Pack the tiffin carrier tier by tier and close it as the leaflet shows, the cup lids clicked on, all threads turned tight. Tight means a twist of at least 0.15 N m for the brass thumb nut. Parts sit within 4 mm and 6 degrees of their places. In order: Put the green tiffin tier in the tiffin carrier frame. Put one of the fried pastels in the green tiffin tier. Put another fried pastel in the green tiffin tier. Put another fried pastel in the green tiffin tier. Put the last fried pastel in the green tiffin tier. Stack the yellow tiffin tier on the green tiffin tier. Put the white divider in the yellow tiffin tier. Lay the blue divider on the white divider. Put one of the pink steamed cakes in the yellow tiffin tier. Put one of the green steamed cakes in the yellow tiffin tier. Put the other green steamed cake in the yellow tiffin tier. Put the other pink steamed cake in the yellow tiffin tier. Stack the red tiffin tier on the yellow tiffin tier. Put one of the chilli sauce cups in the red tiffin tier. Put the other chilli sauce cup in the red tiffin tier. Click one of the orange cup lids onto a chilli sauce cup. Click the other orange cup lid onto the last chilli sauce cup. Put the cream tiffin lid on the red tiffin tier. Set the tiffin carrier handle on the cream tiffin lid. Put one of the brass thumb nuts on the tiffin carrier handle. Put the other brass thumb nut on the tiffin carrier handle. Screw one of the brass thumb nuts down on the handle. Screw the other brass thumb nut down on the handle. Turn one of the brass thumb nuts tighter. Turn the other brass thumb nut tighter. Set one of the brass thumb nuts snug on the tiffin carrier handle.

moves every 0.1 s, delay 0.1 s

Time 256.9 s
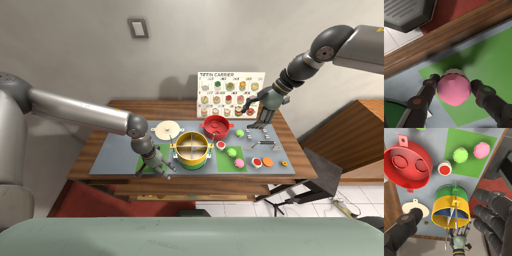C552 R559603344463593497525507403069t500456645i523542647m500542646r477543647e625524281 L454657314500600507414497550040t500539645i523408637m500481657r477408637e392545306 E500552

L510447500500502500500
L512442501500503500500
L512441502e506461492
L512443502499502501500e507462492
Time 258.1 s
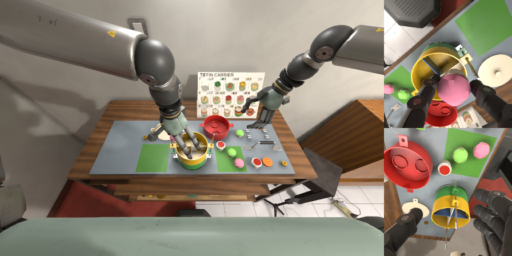C552 R559603344463593497525507403069t500456645i523542647m500542646r477543647e625524282 L485606319500600506427496568039t500538645i523408637m500482657r477408637e416508306 E500552

L505544499
L497540498501500499500
L497531498e504525511
L499522498e503520508
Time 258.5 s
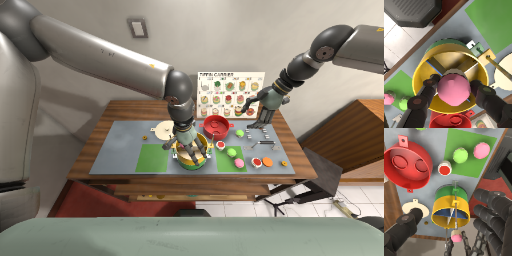C552 R559603344463593497525507403069t500456645i523542647m500542646r477543647e625524281 L491624320501600506430497571039t500538645i523408637m500482657r477408637e424518313 E500552

L500515499e501516506
L499507499e500508503
hold
hold
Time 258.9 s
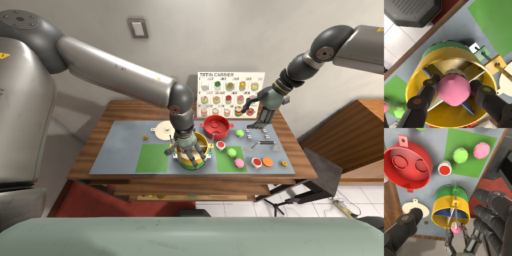C552 R559603344462593497525507403069t500456645i523542647m500542646r477543647e625524281 L491631320501600506429496571039t500538645i523408637m500482657r477408637e425525315 E500552

L499499499
L499500499
L499501499
L498502499
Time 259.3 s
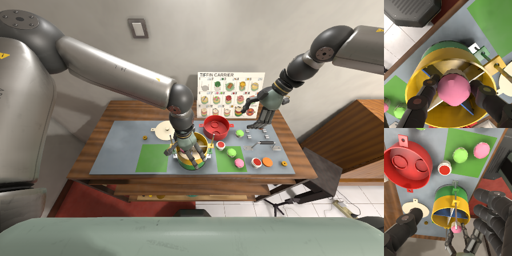C552 R559603344463593497525507403069t500456645i523542647m500542646r477543647e625524282 L491631320501600506429496571039t500538645i523408637m500482657r477408637e425525315 E500552

L497503499
L497503499
L498504499
L499504499
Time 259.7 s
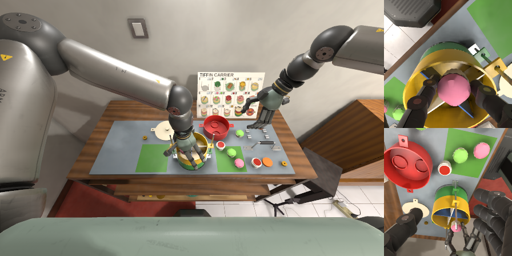C552 R559603344462593497525507403069t500456645i523542647m500542646r477543647e625524281 L490633320501600506429496571039t500538645i523408637m500482657r477408637e425526315 E500552

L499504499
L499505499
L499505499
L498505499
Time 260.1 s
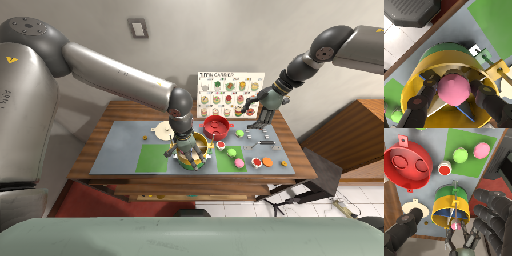C552 R559603344463593497525507403069t500456645i523542647m500542646r477543647e625524281 L490635320501600506429496571039t500538645i523408637m500482657r477408637e425527316 E500552

L498505499
L499505498
L500505499
L499505499
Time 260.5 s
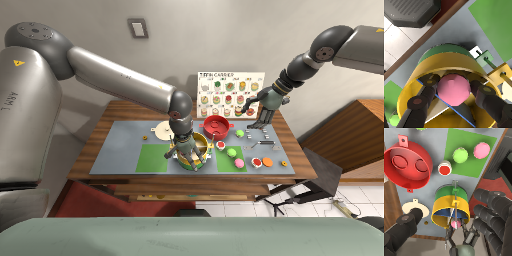C552 R559603344463593497525507403069t500456645i523542647m500542646r477543647e625524281 L490638320501600506429497571039t500538645i523408637m500482657r477408637e425529317 E500552

L499505499
L499504499
L499504499
L499505498
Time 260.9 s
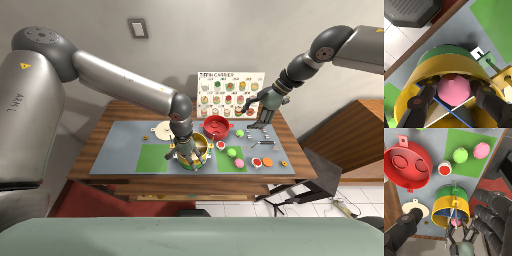C552 R559603344462593497525507403069t500456645i523542647m500542646r477543647e625524281 L490640320501600506429496571039t500538645i523408637m500482657r477408637e426531317 E500552

L499505498
L499505499
L499505499
L499505499
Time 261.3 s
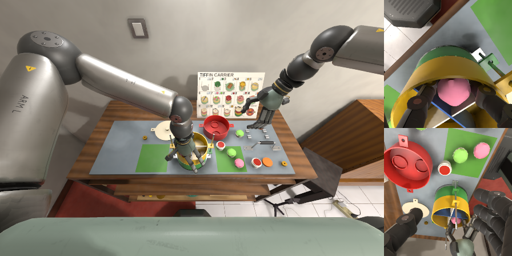C552 R559603344462593497525507403069t500456645i523542647m500542646r477543647e625524281 L490643320501600506429496571039t500538645i523408637m500482657r477408637e426532318 E500552

L499505499
L499504499
L499502499
hold
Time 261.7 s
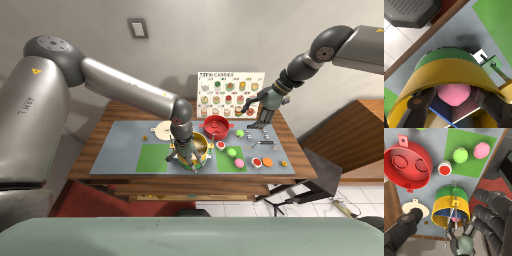C552 R559603344462593497525507403069t500456645i523542647m500542646r477543647e625524281 L490645320501600506429497571039t500538645i523408637m500482657r477408637e426534318 E500552

hold
hold
Lt500508500m500501500
Lt500510500m500501500
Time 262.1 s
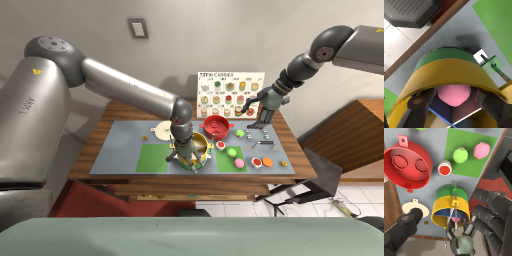C552 R559603344462593497525507403069t500456645i523542647m500542646r477543647e625524281 L490645320501600506429496571038t500538645i523408637m500482657r477408637e427534318 E500552

Lt500510500m500501500
Lt500510500m500499500
Lt500509499m500499500
Lt500506499
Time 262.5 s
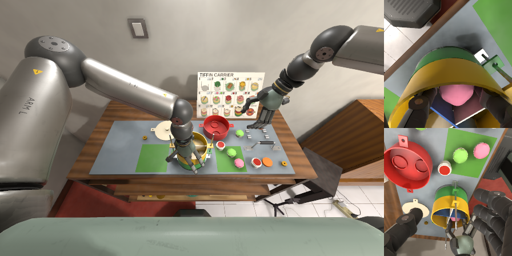C552 R559603344462593497525507403069t500456645i523542647m500542646r477543647e625524282 L490645320501600506430496571045t500546645i523408637m500483657r477408637e426534318 E500552

Lt500503499
Lt500500499
Lt500497500
Lt500495500
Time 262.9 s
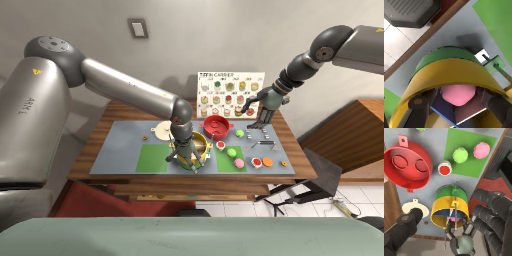C552 R559603344463593497525507403069t500456645i523542647m500542646r477543647e625524282 L490645320501600506429497571045t500547644i523408637m500484657r477408637e426534318 E500552

Lt500494501
Lt500496501m500499500
Lt500500501
Lt500502500
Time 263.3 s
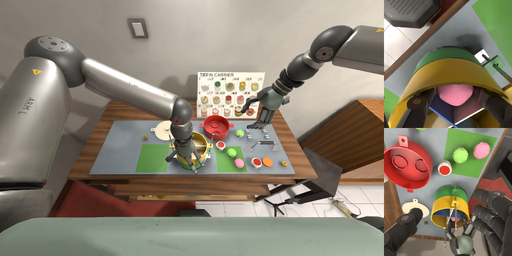C552 R559603344463593497525507403069t500456645i523542647m500542646r477543647e625524281 L490645320501600506429496571044t500543645i523408637m500481657r477408637e426534318 E500552

Lt500504500
L500497498t500504499
L500495498
L500495498
